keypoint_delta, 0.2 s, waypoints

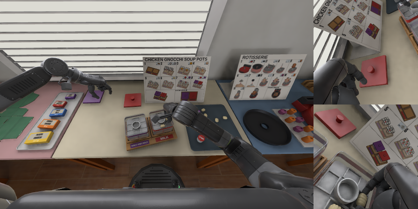R 59 500 298, 0 100 1, -25 0 97, 11, tips 15 29 124, 15 65 125, 7 44 67, -10 41 60, -22 40 54. L -293 425 401, 1 100 1, -86 1 -51, 33, tips 15 -13 124, 15 -80 125, 6 -43 74, -10 -41 66, -21 -39 60. Base. Head -1 50. Camera 587, 0 79 62, 100 0 0

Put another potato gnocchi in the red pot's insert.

R500501500501501495499501503t500499500i500501500m500500501r500499500l500500501 L500500500496500498504500503t500500500i500499500m500499499r500500500l500500500 B500500500
